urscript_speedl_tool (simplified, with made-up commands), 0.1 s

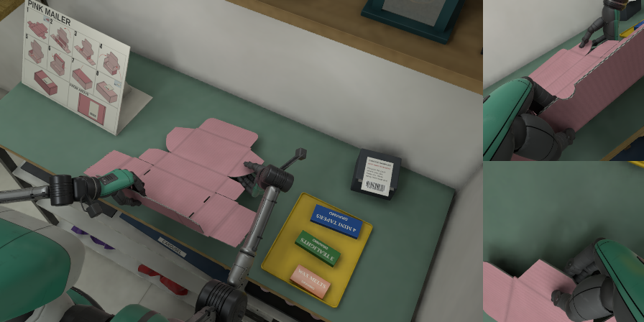R 30 1148 716, -59 35 73, 33 93 -18, 0, tips 16 39 124, 22 53 126, 4 50 124, -12 48 122, -28 49 110. L -262 1097 579, 36 93 -4, -65 22 -73, 0, tips 16 -40 122, 21 -53 125, 4 -49 125, -13 -47 121, -28 -49 109. Base. Camera 1208, 1 84 54, 100 -1 0

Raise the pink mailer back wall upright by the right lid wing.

right: speedl(in_tool([0.015, -0.009, 0.014, 0.14, 0.00, -0.20]), a=5)
right: rq_move(255)
right: set_thumb([0.000, 0.000, 0.000])
right: set_index([0.000, 0.000, 0.000])
right: set_middle([0.000, 0.000, 0.000])
right: set_ring([0.000, 0.000, 0.000])
right: set_little([0.000, 0.000, 0.000])
left: speedl(in_tool([-0.013, 0.002, 0.054, -0.01, -0.20, -0.01]), a=5)
left: rq_move(255)
left: set_thumb([0.000, 0.000, 0.000])
left: set_index([0.000, 0.000, 0.000])
left: set_middle([0.003, 0.010, -0.005])
left: set_ring([0.000, 0.000, 0.000])
left: set_little([0.000, 0.000, 0.000])
set_base([0.000, 0.000, 0.00])
